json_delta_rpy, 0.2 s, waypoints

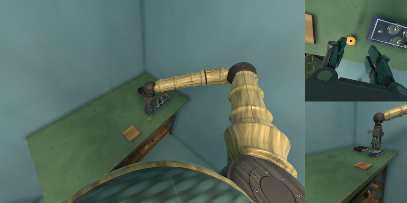R 682 -239 112, 1 0 -100, 34 -94 1, 56. Base. Camera 124 -30 845, 63 -26 -73, -37 -93 0

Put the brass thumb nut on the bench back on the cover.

{"arm": {"position": {"x": -10.6, "y": 15.2, "z": -23.9}, "rotation": {"roll": 0.0, "pitch": 0.0, "yaw": 8.2}}}
